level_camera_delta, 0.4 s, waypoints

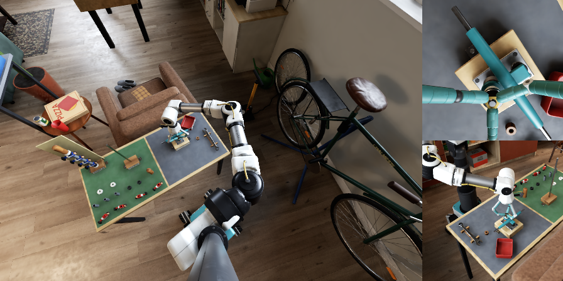R -236 1087 515, 0 100 0, 56 0 83, 12, tips 0 -12 166, 11 6 166, -11 6 167. Camera 1166, 0 91 42, 100 0 0

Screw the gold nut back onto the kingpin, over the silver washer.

R500500500500601501488t500509495i490494494m510494494
